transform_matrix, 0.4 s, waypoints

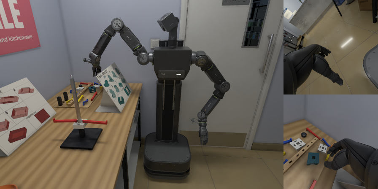R 8 -645 971, 6 -22 -97, -100 -5 -5, 23, tips 13 21 104, 20 57 106, 5 57 105, -8 34 55, -18 33 50. L 171 269 468, 0 0 -100, -100 0 0, 81, tips 13 10 103, 18 -89 104, 3 -90 105, -11 -90 102, -24 -88 86. Base. Camera 1370 -94 1386, -91 -10 -39, -10 99 -2
right matrix: 0.038 -0.998 0.056 0.008 -0.974 -0.049 -0.220 -0.645 0.222 -0.046 -0.974 0.971; gripper: 0.023; thumb: 0.013 0.021 0.104; index: 0.020 0.057 0.106; middle: 0.005 0.057 0.105; ring: -0.008 0.034 0.055; little: -0.018 0.033 0.050
left matrix: 0.000 -1.000 -0.001 0.171 -1.000 0.000 -0.001 0.269 0.001 0.001 -1.000 0.468; gripper: 0.081; thumb: 0.013 0.010 0.103; index: 0.018 -0.089 0.104; middle: 0.003 -0.090 0.105; ring: -0.011 -0.090 0.102; little: -0.024 -0.088 0.086
base: 0.000 0.000 0.000

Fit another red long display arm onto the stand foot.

right matrix: 0.026 -0.999 0.028 -0.094 -0.920 -0.034 -0.391 -0.753 0.392 -0.015 -0.920 0.925; gripper: 0.024; index: 0.019 0.057 0.106; ring: -0.008 0.034 0.056; little: -0.018 0.033 0.051
left matrix: 0.000 -1.000 -0.002 0.170 -1.000 0.000 0.000 0.269 0.000 0.002 -1.000 0.468
